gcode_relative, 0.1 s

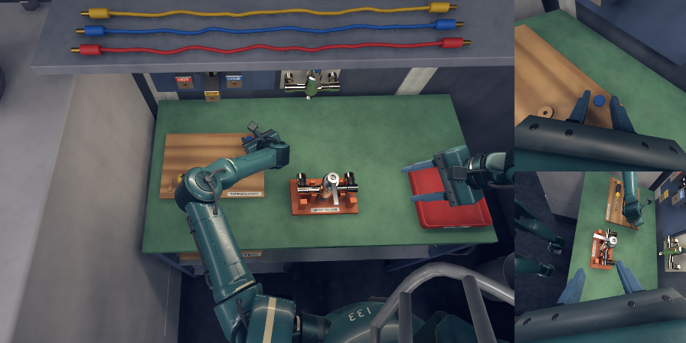R 417 -57 324, 5 56 -83, 80 47 37, 56. L 623 360 42, 55 51 -66, 68 -73 0, 36. Base. Camera 88 240 994, 40 7 -91, 19 -98 1

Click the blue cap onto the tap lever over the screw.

T2 G91 G1 X1.0 Y1.3 Z-2.6
